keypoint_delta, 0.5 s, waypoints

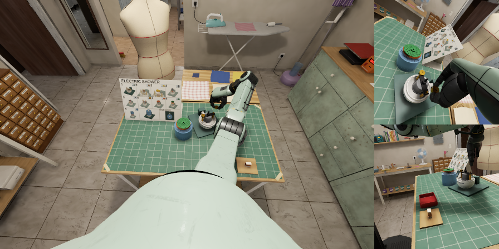R 187 696 638, 1 100 0, -90 1 44, 7, tips 19 37 148, 21 74 150, 8 54 76, -14 52 67. Camera 1750, 0 81 58, 100 0 0

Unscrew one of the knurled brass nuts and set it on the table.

R542507499486501497508501502t502512497i502487496m500500500r500500500
